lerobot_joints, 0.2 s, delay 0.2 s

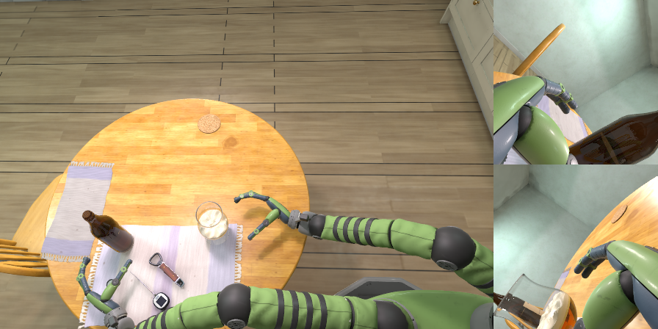R joints -66 80 -6 70 -13 -41 96, 372 624 101, -34 94 -3, 94 34 0, 118, tips 15 -28 141, 23 110 144, 6 110 144. L joints 82 50 -29 58 129 76 -34, 217 1050 105, 100 0 0, 0 -100 0, 118, tips 15 28 141, 23 -110 144, 6 -110 144. Torso joints 276. Camera -8 554 1152, 48 6 -87, 3 -100 -5
{"right_j1.pos": -65.9, "right_j2.pos": 79.9, "right_j3.pos": -5.9, "right_j4.pos": 69.9, "right_j5.pos": -13.2, "right_j6.pos": -40.8, "right_j7.pos": 96.0, "right_grip.pos": 100, "right_thumb_x.pos": 15.1, "right_thumb_y.pos": -27.8, "right_thumb_z.pos": 140.8, "right_index_x.pos": 23.1, "right_index_y.pos": 110.2, "right_index_z.pos": 143.8, "right_middle_x.pos": 6.1, "right_middle_y.pos": 110.4, "right_middle_z.pos": 143.7, "left_j1.pos": 82.3, "left_j2.pos": 50.0, "left_j3.pos": -28.8, "left_j4.pos": 57.9, "left_j5.pos": 128.7, "left_j6.pos": 75.7, "left_j7.pos": -33.8, "left_grip.pos": 100, "left_thumb_x.pos": 15.1, "left_thumb_y.pos": 27.5, "left_thumb_z.pos": 140.9, "left_index_x.pos": 23.1, "left_index_y.pos": -110.2, "left_index_z.pos": 143.8, "left_middle_x.pos": 6.1, "left_middle_y.pos": -110.3, "left_middle_z.pos": 143.7, "t1.pos": 275.7}

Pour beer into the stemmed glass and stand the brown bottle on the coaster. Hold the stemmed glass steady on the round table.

{"right_j1.pos": -66.5, "right_j2.pos": 84.7, "right_j3.pos": -5.1, "right_j4.pos": 61.3, "right_j5.pos": -12.2, "right_j6.pos": -36.7, "right_j7.pos": 95.6, "right_grip.pos": 100, "right_thumb_x.pos": 15.1, "right_thumb_y.pos": -27.7, "right_thumb_z.pos": 140.8, "right_index_x.pos": 23.2, "right_index_y.pos": 110.1, "right_index_z.pos": 143.8, "right_middle_x.pos": 6.2, "right_middle_y.pos": 110.4, "right_middle_z.pos": 143.8, "left_j1.pos": 79.8, "left_j2.pos": 50.2, "left_j3.pos": -28.0, "left_j4.pos": 57.3, "left_j5.pos": 129.1, "left_j6.pos": 72.6, "left_j7.pos": -34.6, "left_grip.pos": 99, "left_thumb_x.pos": 15.1, "left_thumb_y.pos": 24.5, "left_thumb_z.pos": 141.9, "left_index_x.pos": 23.1, "left_index_y.pos": -108.2, "left_index_z.pos": 143.8, "left_middle_x.pos": 6.1, "left_middle_y.pos": -108.3, "left_middle_z.pos": 143.7, "t1.pos": 275.6}
